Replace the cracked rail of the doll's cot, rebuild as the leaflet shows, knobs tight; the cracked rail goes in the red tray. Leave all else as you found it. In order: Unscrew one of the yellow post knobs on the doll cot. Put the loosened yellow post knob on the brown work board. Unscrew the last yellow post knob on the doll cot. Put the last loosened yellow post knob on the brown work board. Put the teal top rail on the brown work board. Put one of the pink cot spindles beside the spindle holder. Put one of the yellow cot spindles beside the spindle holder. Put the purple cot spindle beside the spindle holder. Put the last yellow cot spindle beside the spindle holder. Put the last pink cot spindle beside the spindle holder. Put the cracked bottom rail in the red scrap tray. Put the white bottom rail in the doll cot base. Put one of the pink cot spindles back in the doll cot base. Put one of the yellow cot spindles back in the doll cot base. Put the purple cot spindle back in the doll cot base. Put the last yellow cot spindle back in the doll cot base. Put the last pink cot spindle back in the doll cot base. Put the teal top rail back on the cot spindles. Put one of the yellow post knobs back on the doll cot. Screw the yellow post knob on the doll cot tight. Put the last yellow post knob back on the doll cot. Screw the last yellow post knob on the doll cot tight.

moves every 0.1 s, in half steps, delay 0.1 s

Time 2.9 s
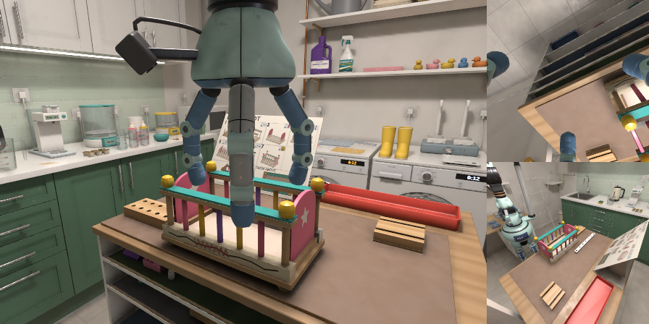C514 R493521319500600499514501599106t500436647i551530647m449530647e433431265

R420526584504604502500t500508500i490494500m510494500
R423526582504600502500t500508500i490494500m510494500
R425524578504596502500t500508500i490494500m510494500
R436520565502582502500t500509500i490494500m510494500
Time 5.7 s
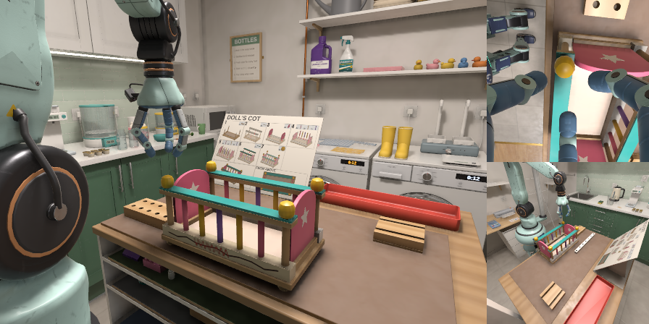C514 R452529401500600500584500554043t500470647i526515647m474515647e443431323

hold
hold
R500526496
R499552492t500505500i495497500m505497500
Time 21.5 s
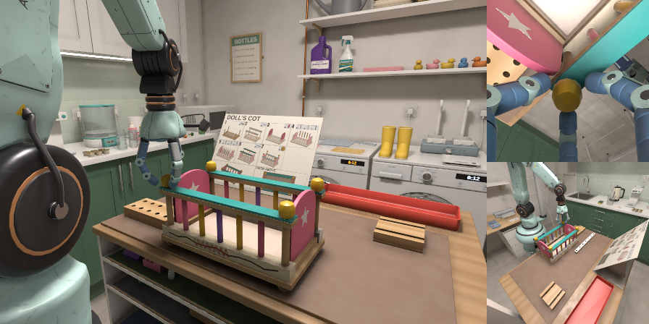C514 R452545399500600500468500405036t500474647i522513647m478513647e444432330

R502496500502546500500
R500498500500588500500
R500500500500606502500
R500500500500612502500
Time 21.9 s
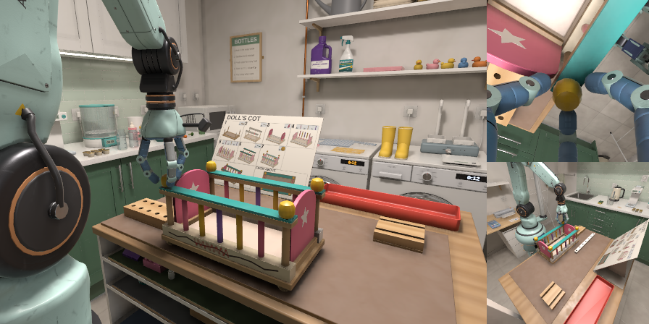C514 R452545399500600500438500421036t500474647i523513647m478513647e444432329

R500500500500612500500
R500500500500610500500
R500500500500610500500
R500500500500612502500
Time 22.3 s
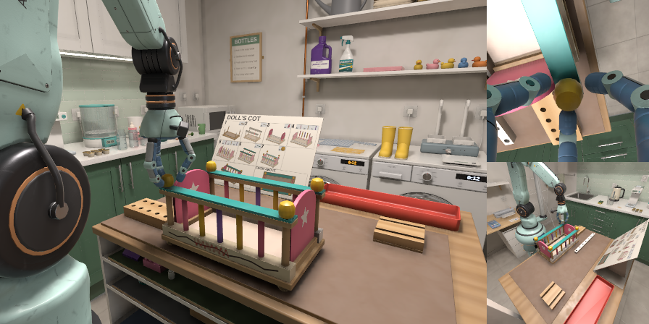C514 R452545399500600500400500493036t500474647i523513647m478513647e444432329

R500500500500614502500
R500500500500612500500
R500500500500610500500
R500500500500612502500
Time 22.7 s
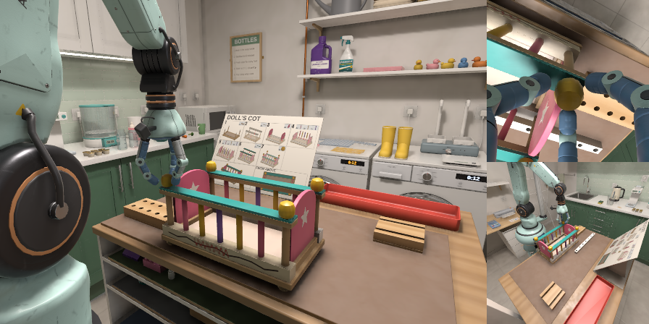C514 R452545399500600500428500569036t500474647i523513647m478513647e444432330

R500500500500612502500
R500500500500612500500
R500500500500612500500
R500500500500610502500
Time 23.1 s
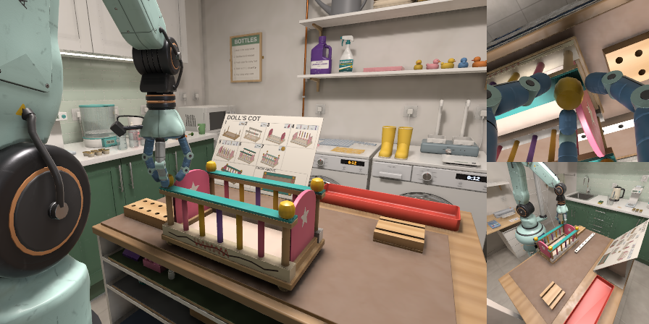C514 R452545399500600500503500600036t500474647i523513647m478513647e444432330

R500500500500610502500
R500500500500614500500
R500500500500612500500
R500500500502610500500
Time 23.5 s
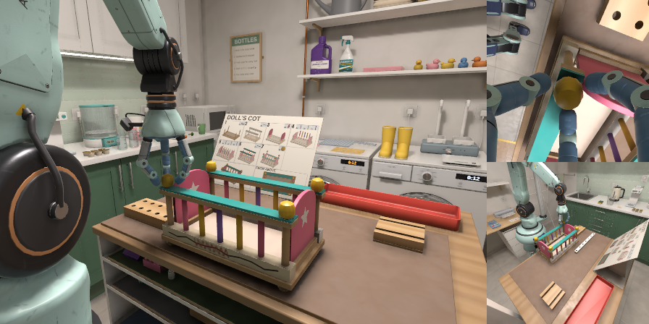C514 R452545399500600499576501564036t500474647i523513647m478513647e444432330

R500500500502612500500
R500500500500612500500
R500500500500610502500
R500500500500612502500t500505500i495497500m505497500
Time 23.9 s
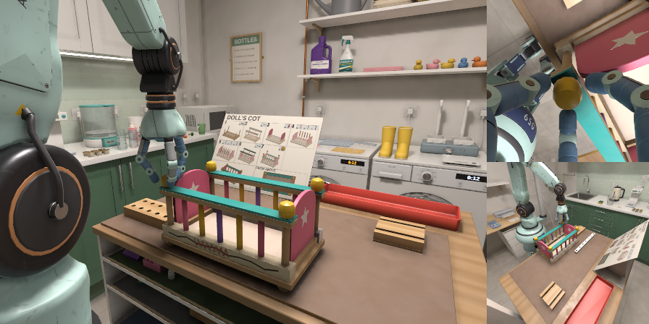C514 R452545399500600500599500487036t500474647i523513647m478513647e444432330

R500500500500612500500
R500500500500610500500t500505500i495497500m505497500
R500500500500612500500t500505500i495497500m505497500
R500500500500596500500t500501500i495497500m505497500
